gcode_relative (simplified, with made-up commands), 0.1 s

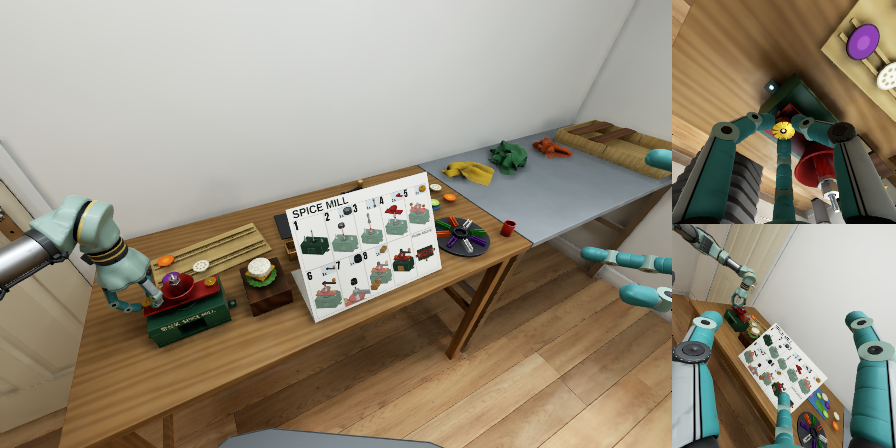R 361 -290 462, 44 90 -7, 90 -43 10, 142, tips 0 -82 147, 71 41 147, -71 41 147. L 472 466 118, 2 -3 -100, 96 26 1, 23, tips 0 18 147, 18 -10 147, -18 -10 147. Base. Camera 110 6 668, 77 6 -63, 7 -100 0

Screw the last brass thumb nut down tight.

T2 G91 G1 X0.0 Y0.0 Z0.0 A0.0 B0.0 C-2.0 S4.7
T2 M100 (thumb) 0.0 -9.2 -7.1
T2 M100 (index) -11.3 6.2 -11.0
T2 M100 (middle) 11.1 6.1 -11.2
